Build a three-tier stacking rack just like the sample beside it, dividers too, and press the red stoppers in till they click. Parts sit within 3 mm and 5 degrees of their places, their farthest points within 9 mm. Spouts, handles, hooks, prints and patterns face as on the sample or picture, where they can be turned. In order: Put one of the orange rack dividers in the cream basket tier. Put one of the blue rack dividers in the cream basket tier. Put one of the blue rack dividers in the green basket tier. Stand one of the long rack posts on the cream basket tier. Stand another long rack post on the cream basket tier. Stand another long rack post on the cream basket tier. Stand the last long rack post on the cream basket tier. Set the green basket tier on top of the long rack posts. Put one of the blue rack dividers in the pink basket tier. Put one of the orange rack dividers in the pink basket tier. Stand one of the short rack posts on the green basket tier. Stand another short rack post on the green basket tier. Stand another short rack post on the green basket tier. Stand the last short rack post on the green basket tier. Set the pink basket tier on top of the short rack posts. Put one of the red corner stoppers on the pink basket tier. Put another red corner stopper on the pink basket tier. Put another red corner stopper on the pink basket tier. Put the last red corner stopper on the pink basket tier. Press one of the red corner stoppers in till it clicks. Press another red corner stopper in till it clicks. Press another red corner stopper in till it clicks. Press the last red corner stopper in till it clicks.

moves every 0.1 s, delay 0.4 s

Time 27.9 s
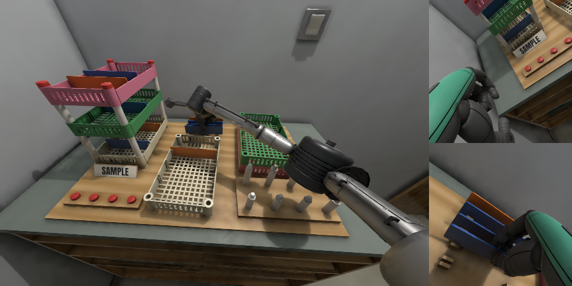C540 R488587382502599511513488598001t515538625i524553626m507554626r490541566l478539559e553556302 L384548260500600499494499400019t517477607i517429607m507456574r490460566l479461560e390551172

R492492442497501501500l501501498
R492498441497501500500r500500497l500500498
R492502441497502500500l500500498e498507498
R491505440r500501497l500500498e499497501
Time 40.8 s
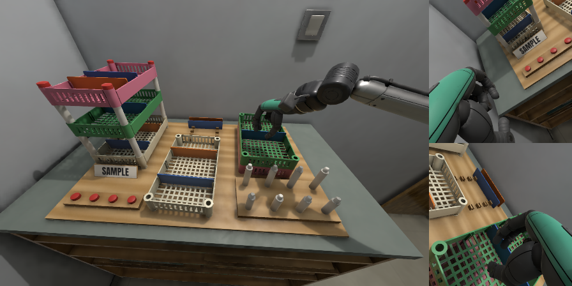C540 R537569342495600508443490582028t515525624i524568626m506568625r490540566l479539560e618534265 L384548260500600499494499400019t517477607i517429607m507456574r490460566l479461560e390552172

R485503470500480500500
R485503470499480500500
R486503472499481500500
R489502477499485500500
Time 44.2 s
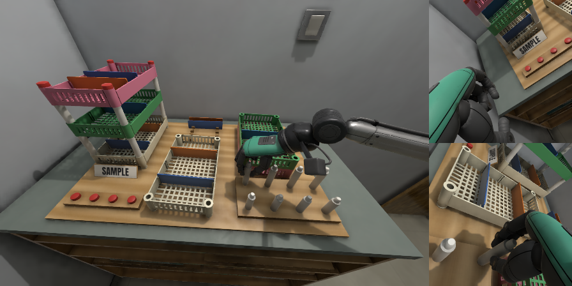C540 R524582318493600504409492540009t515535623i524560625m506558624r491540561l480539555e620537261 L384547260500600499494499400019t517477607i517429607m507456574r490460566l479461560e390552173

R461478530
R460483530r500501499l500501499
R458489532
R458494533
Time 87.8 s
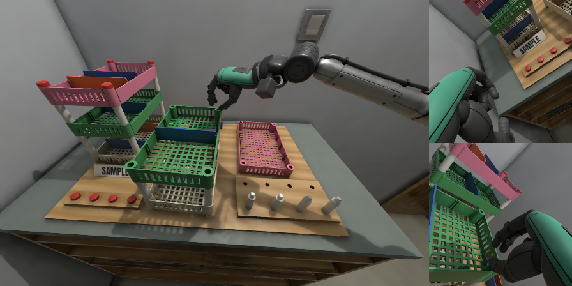C540 R502547356469590531426457552014t515532624i524561626m506561625r490540566l479539560e604534284 L384548260500600499494499400019t517477607i517429607m507456574r490460566l479461560e390552172

R501515534491517505500
R501524530491517505500
R501532526491516505500
R501537523491516505500
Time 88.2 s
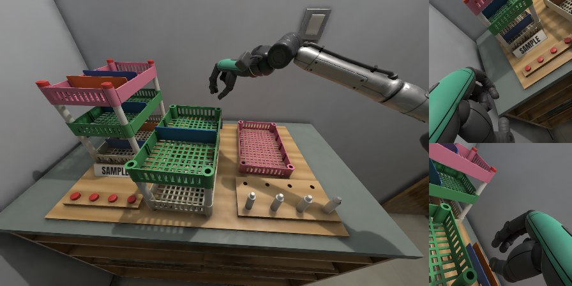C540 R502547374469592525446461575014t515532624i524561626m506561625r490540566l479539560e596531291 L384547260500600499494499400019t517477607i517429607m507456574r490460566l479461560e390551172

R500540522490516505500
R500540522490517505500e482510509
R500539522491517505500e481510509
R501538521491516505500e481511508
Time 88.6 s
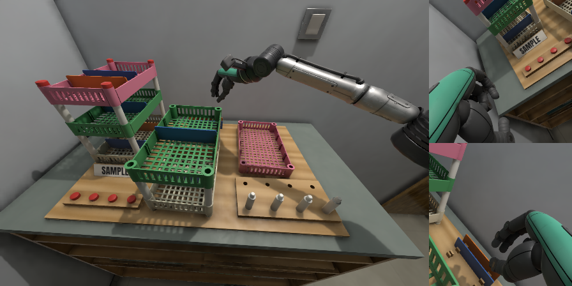C540 R503559383468593521464468588014t515532624i524561626m506561625r490540566l479539560e589535295 L384547260500600499494499400019t517477607i517429607m507456574r490460566l479461560e390551172

R501539521491516505500
R501534519492514504500
R500527515494511503500
R500516509497507502500
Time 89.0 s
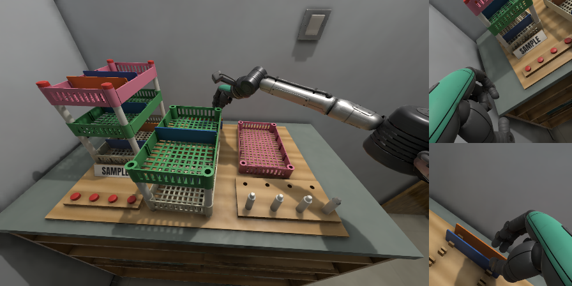C540 R503575392465593515488479597014t515532624i524561626m506561625r490540566l479539560e582539299 L384548260500600499494499400019t517477607i517429607m507456574r490460566l479461560e390552172

hold
R500501500500501500500
R501499500
hold
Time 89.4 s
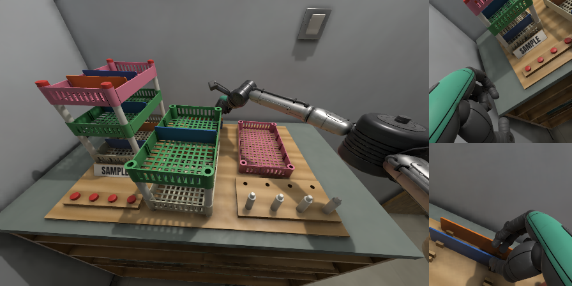C540 R503587398463592513505488599014t515532624i524561626m506561625r490540566l479539560e574544301 L384547260500600499494499400019t517477607i517429607m507456574r490460566l479461560e390551172

R501500500
R502506500500500499500
R503514500
R503518500
R502517500t500503500i500497500m500498500
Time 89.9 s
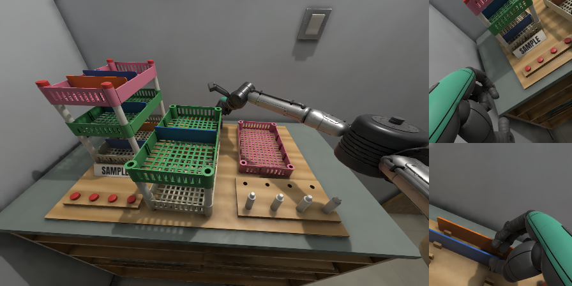C540 R503587398463592513505488599014t515532624i524561626m506561625r490540566l479539560e574544301 L384547260500600499494499400019t517477607i517429607m507456574r490460566l479461560e390551172

R501511501t500505500i500494500m500495500
R500504502t500505500
Rt500505500i500494500m500496501
R500498501t500505500i500494500m500496501
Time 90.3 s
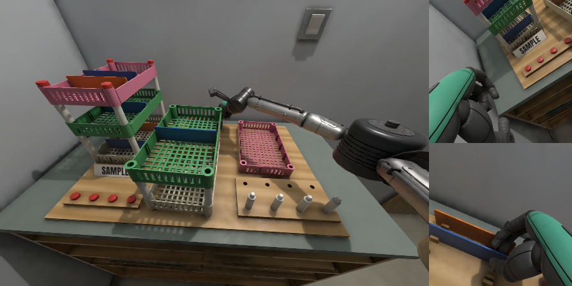C540 R504593398464592513505489599013t515533624i524560626m506560625r490540566l479539560e574547301 L384547260500600499494499400019t517477607i517429607m507456574r490460566l479461560e390551172

R500490501t500505500m500495500
R500478500t501505498i499497498m500498498e501488501
R499463500t501513495i498494497m500496497r500500498l500500498e502481501
R502454498t502520491i497491495m499494495r500500497
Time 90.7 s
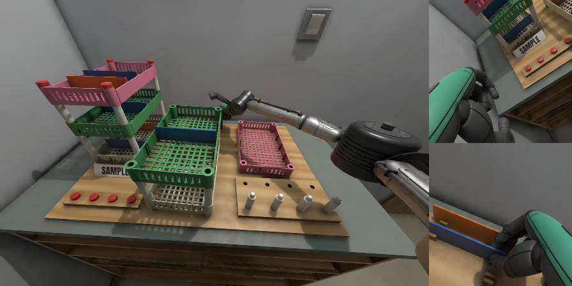C540 R504594399464592513505488599001t515538625i524554627m506554626r490540566l479539560e573547301 L384547260500600499494499400019t517477607i517429607m507456574r490460566l479461560e390551172

R515460490499501500500m499492496r500500497l501500497
R530471481t503519492i498489496m499491496r500500497
R542485474499501500500r500500497l501501497
R546493471498501500500r500500497
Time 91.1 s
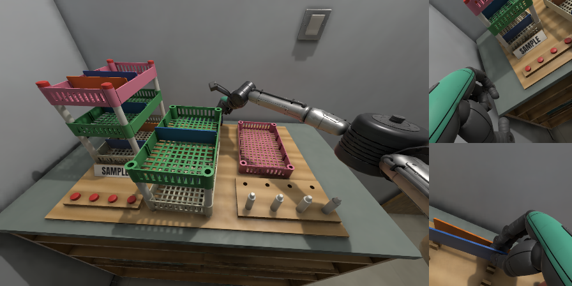C540 R504579399464592513505488599000t515540624i523553625m506554625r490540564l479539558e574541301 L384547260500600499494499400019t517477607i517429607m507456574r490460566l479461560e390551172

R548499470r500500497l500500498e545498473
R547500470498501501500r500501497l500500498e543497470
R547499471498501501500
R547500470497501500500
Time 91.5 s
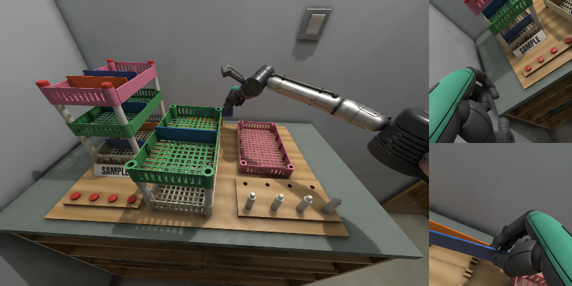C540 R518573390465593512507489599000t515540624i525552626m506554625r490540561l479540555e590539295 L384547260500600499494499400019t517477607i517429607m507456574r490460566l479461560e390551172

R547499470497501500500r499501498l500501498
R547499470
R547499471498501500500
R545500472498501500500r500502499l500501499
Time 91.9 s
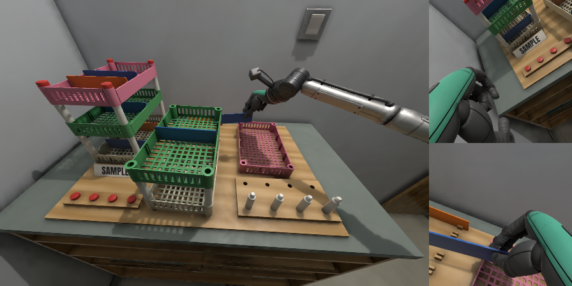C540 R537573378464593511509492599000t515540624i525552626m506554625r490541558l479540553e607538281 L384547260500600499494499400019t517477607i517429607m507456574r490460566l479461560e390551172

R535502478498501500500
R523503485
R511502493
R504501498
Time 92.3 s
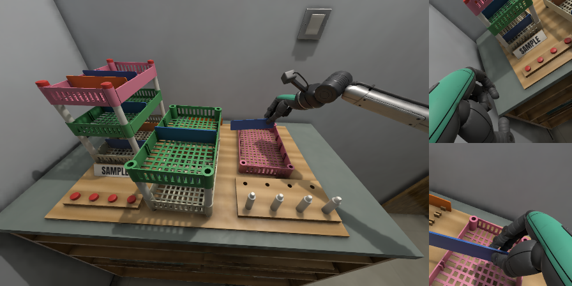C540 R556572366464593510511494599000t515540624i525552626m506554625r490542556l478541551e618538266 L384547260500600499494499400019t517477607i517429607m507456574r490460566l479461560e390551172

hold
R500500500499500500500
R500500500
hold
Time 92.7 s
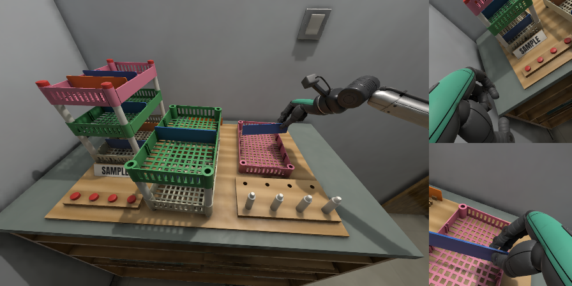C540 R562573362464593509511495599000t515540624i525552626m506554625r490543556l478542551e621538260 L384547260500600499494499400019t517477607i517429607m507456574r490460566l479461560e390551172

R500502500500501500500
R500507500501502501500i496489495
R501511499501503502500
R501513499501504503500
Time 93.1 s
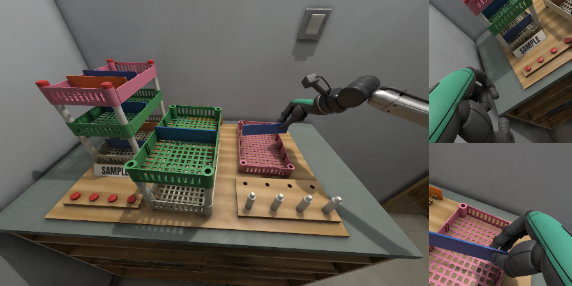C540 R562573362464593508511496599000t515540624i525552626m506554625r490543556l478542551e621538260 L384547260500600499494499400019t517477607i517429607m507456574r490460566l479461560e390551172

R501512499501504503500
R500513499501504503500
R500512499501504503500
R500512499501504502500
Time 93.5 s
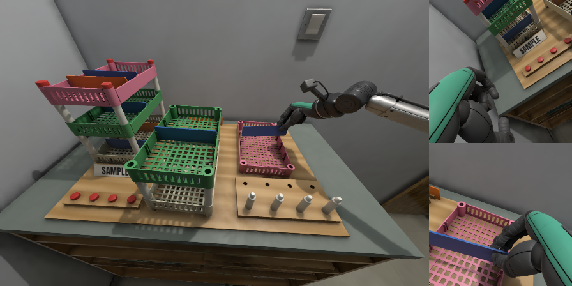C540 R562577362462592511515495599000t515540624i523552625m506553625r490543556l478542551e621538259 L384547260500600499494499400019t517477607i517429607m507456574r490460566l479461560e390551172

R501512499501503501500
R501512500
R501511500
R500511500
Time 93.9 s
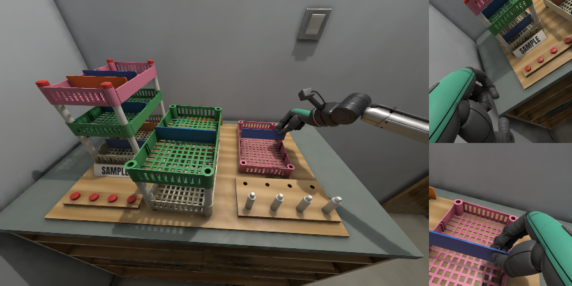C540 R562583362460590514521494598000t515540624i523552625m506553625r490543556l478542551e622539257 L384547260500600499494499400019t517477607i517429607m507456574r490460566l479461560e390551172

R500508500
hold
hold
hold
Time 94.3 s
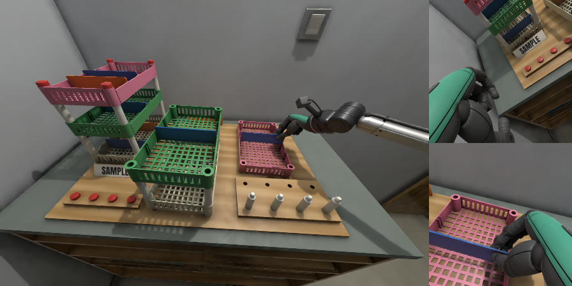C540 R562586362460590515522494597000t515540624i523552625m506553625r490543556l478542551e622540257 L384547260500600499494499400019t517477607i517429607m507456574r490460566l479461560e390551172

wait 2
R500505500
R500510500501500500500
R499514500
R499512500t503515495i498492497m500494497
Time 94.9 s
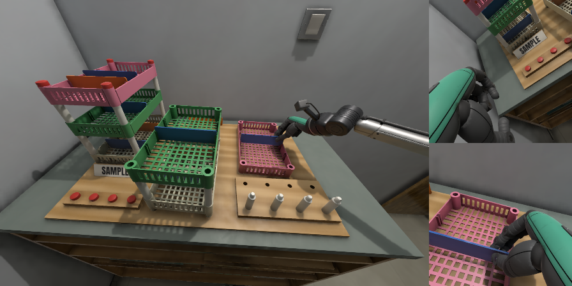C540 R562588362460590515522494597000t515540624i523552625m506553625r490543556l478542551e622540257 L384547260500600499494499400019t517477607i517429607m507456574r490460566l479461560e390551172

R500508500500499500500t501505499i499497499m500498499
R500503500t500499500i500501500m500501500
Ri500501500
Rt500499500i500502500m500502500
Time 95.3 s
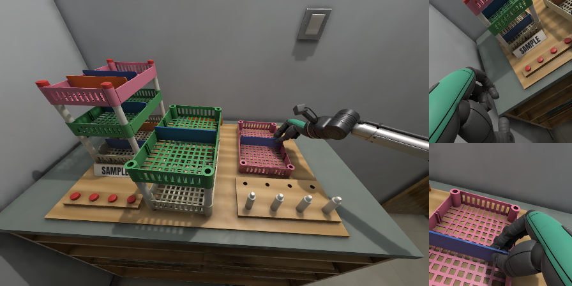C540 R562592362460590516522493597000t515540624i523552625m506553625r490543556l478542551e621541258 L384547260500600499494499400019t517477607i517429607m507456574r490460566l479461560e390551172

Rt500498500i500502500m500502500
Rt500494500i500507500m500506500r500499501l500499501
Rm500505500r500499502
Rt501497500i500504500r500498506l500499504
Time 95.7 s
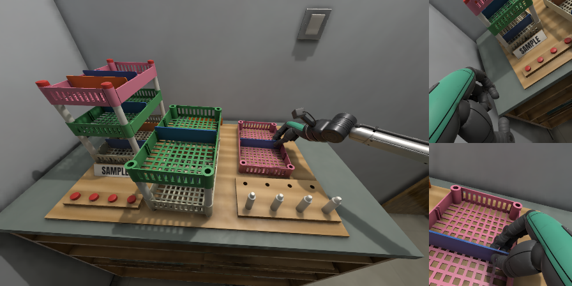C540 R562593362460590516521493597002t514538624i523554626m506555625r490543556l478542551e621541258 L384547260500600499494499400019t517477607i517429607m507456574r490460566l479461560e390552173

Rr500499504l501499504
R500498500r500497504l501499506
R500489500r500498503
R496480503r500499503l500499504
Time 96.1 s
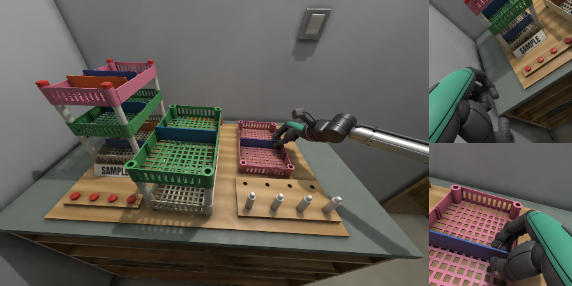C540 R562593362460590515521493597013t514533624i523561626m506561625r490542558l478541552e621541258 L384547260500600499494499400019t517477607i517429607m507456574r490460566l479461560e390551172

R481478512500499501500l500500502e493496517
R465482522500498501500r500500502e484498534
R455486529500497501500r500501502
R452489531500497501500
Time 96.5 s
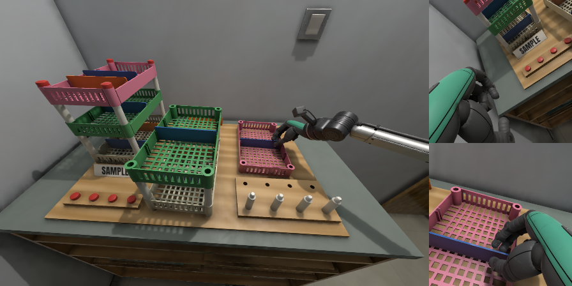C540 R562589362459590516521493597013t515533624i523561626m506561625r490539563l479539558e621541258 L384547260500600499494499400019t517477607i517429607m507456574r490460566l479461560e390551172

R452491531500497501500
R452494530501497502500
R452498530501497502500
R452501530501497502500e461501535
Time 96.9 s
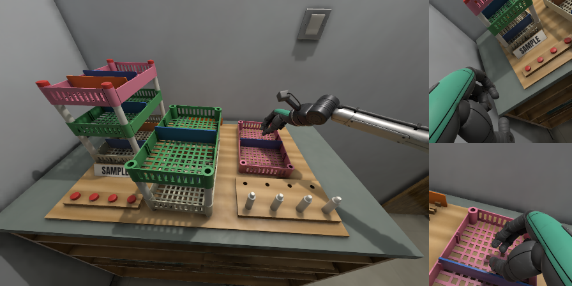C540 R546583372458589514518493598013t515533624i523561626m506561625r490540566l478539559e614541273 L384547260500600499494499400019t517477607i517429607m507456574r490460566l479461560e390551172

R452502530500497501500
R452502531501498501500
R451503531501498501500
R452503531501498502500
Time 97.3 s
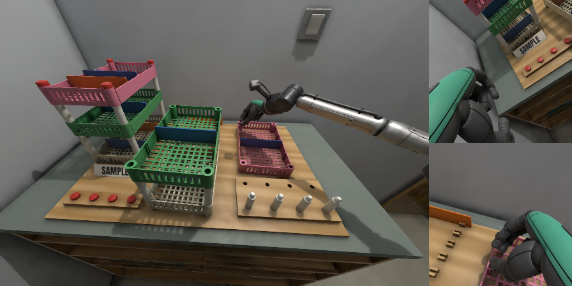C540 R526582385455588512513494599013t515533624i523561626m506561625r490540566l478539559e599542288 L384547260500600499494499400019t517477607i517429607m507456574r490460566l479461560e390551173

R453503531501497502500
R455505530501497501500
R465508523501498501500
R476510516501499501500
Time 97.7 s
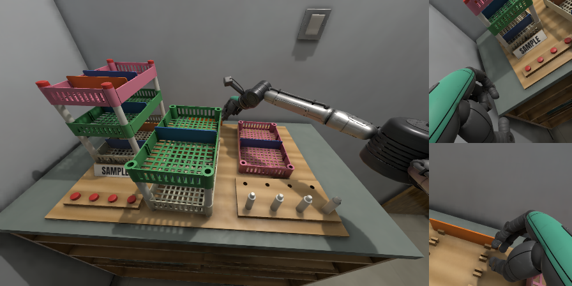C540 R504583399452587509509494599013t515533624i523561626m506561625r490540566l478539559e579544300 L384547260500600499494499400019t517477607i517429607m507456574r490460566l479461560e390552172

R490508509
hold
hold
hold
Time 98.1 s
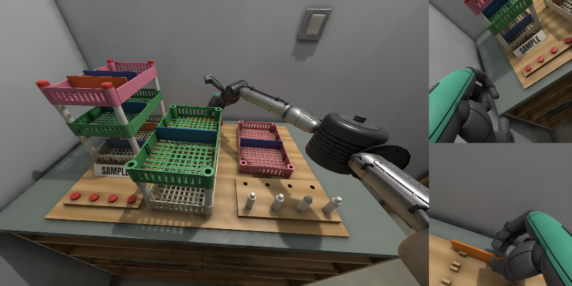C540 R491587407451587508505494600013t515533624i523561626m506561625r490540566l478539559e557545304 L384548260500600499494499400019t517477607i517429607m507456574r490460566l479461560e390552172

hold
R500506499
R500512499
R501516499
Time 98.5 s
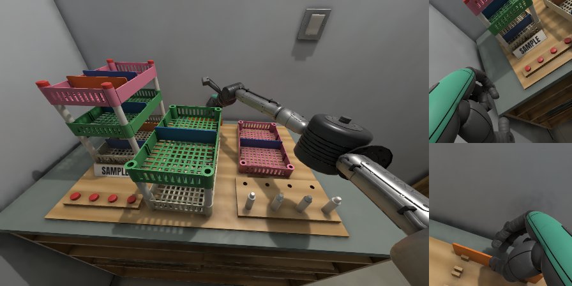C540 R490587407451587509506493600013t515533624i523561626m506561625r490540566l478539559e554546304 L384547260500600499494499400019t517477607i517429607m507456574r490460566l479461560e390552172

R500515500
R500515500
R500513500t500503500i500496500m500497500
R501508500t500505500i500494500m500495500
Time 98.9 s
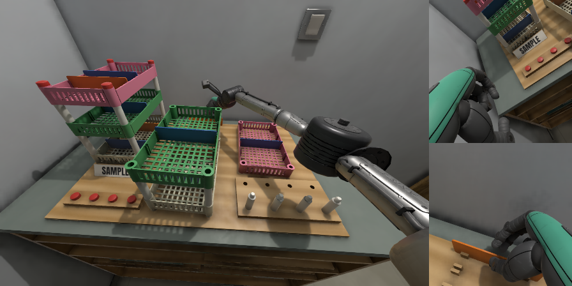C540 R491592407451587509506493600013t515533624i523561626m506561625r490540566l478539559e554547304 L384547260500600499494499400019t517477607i517429607m507456574r490460566l479461560e390552172

R500504500t500505500i500494500m500495500
Rt500505500i500493500m500494500
R500502501t500504500m500494500
R500493500t500505500i500498499
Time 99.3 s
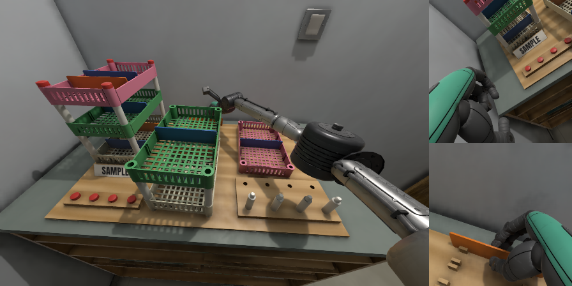C540 R491595407451587509506493600008t515535624i523558626m506558626r490540565l478539559e553550304 L384547260500600499494499400019t517477607i517429607m507456574r490460566l479461560e390552173

R502481499t500507497i499494497m500497498e508489502
R508469492t501515494i498492497m499495496r500500497l501500497e527484501
R518465482t502516493e545484498
R529476469499500500500t503519493m499494496r500500497e561491491
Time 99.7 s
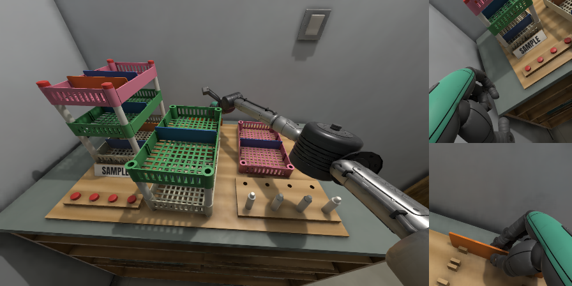C540 R491594407451587509506493600000t515538625i524552626m507553626r490540566l478539559e553549304 L384548260500600499494499400019t517477607i517429607m507456574r490460566l479461560e390551172

R537487461t504520492i499495498m499493496r500500497l501500498e566493485
R541495457499501500500t504522491i499494497m499492496l500500498
R541495457499501501500r500500497l500500498
R541496457t504521491m500492496r500500497l500500498
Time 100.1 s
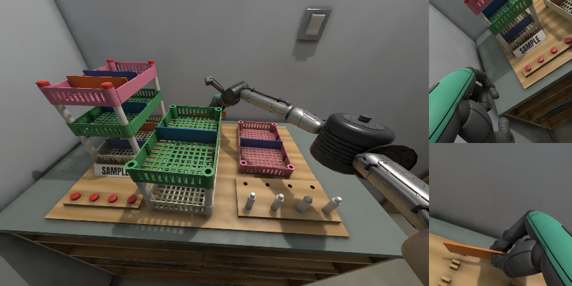C540 R499583399451587509506493600000t514538624i523549625m506553625r490540563l479539557e569544303 L384548260500600499494499400019t517477607i517429607m507456574r490460566l479461560e390552173

R541496457499501500500t504521492l500501498
R541495457
R541496457r500501498l500501498
R541499457498500500500
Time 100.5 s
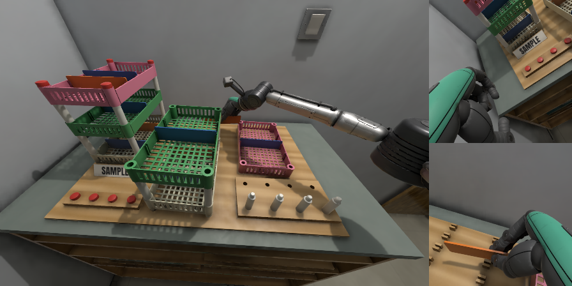C540 R513581384451587510508493599000t514538624i524549625m505553625r490540559l479540554e594543292 L384547260500600499494499400019t517477607i517429607m507456574r490460566l479461560e390552172

R541502458498501500500
R541504458t505521491r499501499l500501499
R539506460499501500500
R531506468
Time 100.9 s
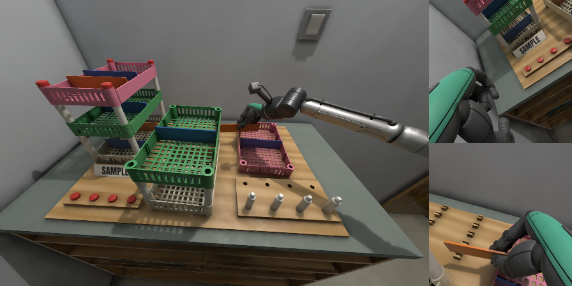C540 R529580367451587510510494599000t514538624i524549625m506553625r491541557l478541552e611542276 L384547260500600499494499400019t517477607i517429607m507456574r490460566l479461560e390552172

R521507478r500502499
R510505489
Rt504516495i499497499m500495498
R500500500
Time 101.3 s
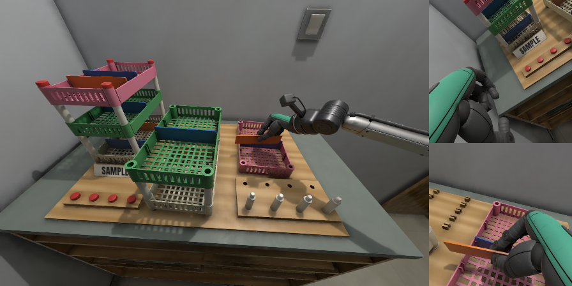C540 R544582351451587510512495599000t514538624i524549625m506553625r490541556l478542551e622540257 L384547260500600499494499400019t517477607i517429607m507456574r490460566l479461560e390552173

Rt504517494
Ri498496498m499495497
hold
hold
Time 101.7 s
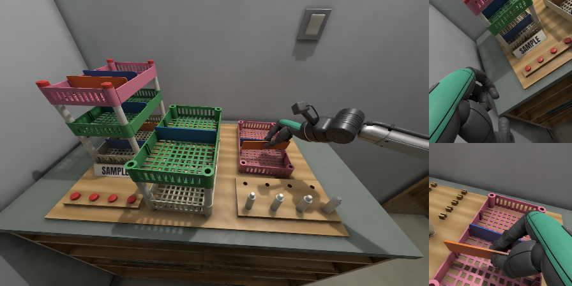C540 R547583348451587510511495599000t515538624i524550626m507553625r490543556l478542551e623539253 L384547260500600499494499400019t517477607i517429607m507456574r490460566l479461560e390552172

R500501500497503499500
R500502501495506499500
R500502501493509499500
R500503502492510499500
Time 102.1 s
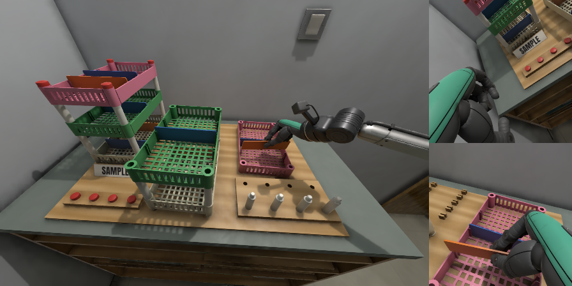C540 R547583348451587510511495599000t515538624i523550626m506553625r490543556l478542551e623539254 L384547260500600499494499400019t517477607i517429607m507456574r490460566l479461560e390552172

R500505501494508499500
R500508501497504499500
R501511500
R500511500
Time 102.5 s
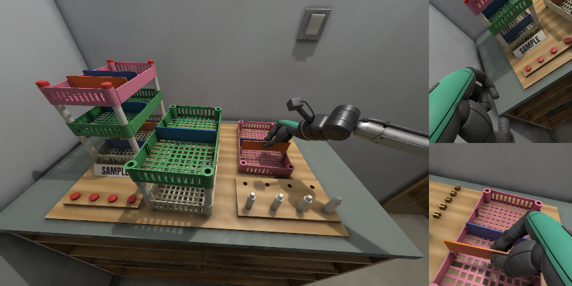C540 R547584349453588507522504597000t515538624i523550626m506553625r490543556l478542551e622540257 L384547260500600499494499400019t517477607i517429607m507456574r490460566l479461560e390552172

R500507499
Ri499496498
hold
hold
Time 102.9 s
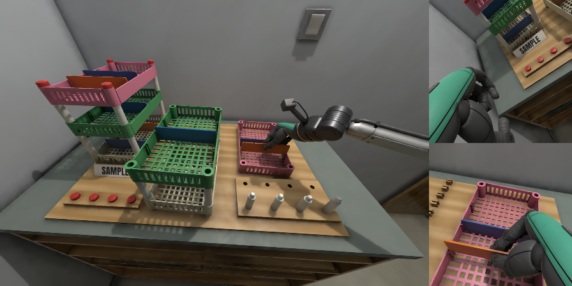C540 R547588349454589506525506597000t515538624i523550626m506553625r490543556l478542551e621541258 L384547260500600499494499400019t517477607i517429607m507456574r490460566l479461560e390552172

R500505500499500500500e500497501
R500510501499500501500
R500513501499500501500
R500513500t504513495i499497499m500496498
R500508500t501504499i500499500m500499500
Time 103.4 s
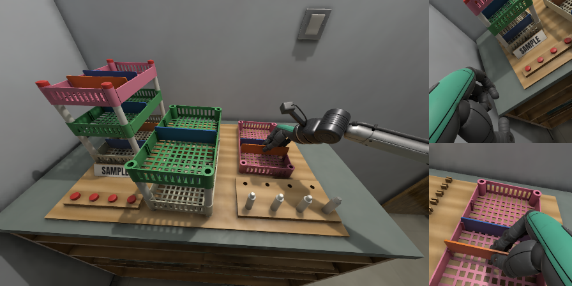C540 R547589349454589506525506596000t515538624i523550626m506553625r490543556l478542551e621540259 L384547260500600499494499400019t517477607i517429607m507456574r490460566l479461560e390552173

Rt500499500i500501500m500501500
Rt500499500i500501500
Rt500499500i500502501m500502500
Rt500499500i500504501m500503500
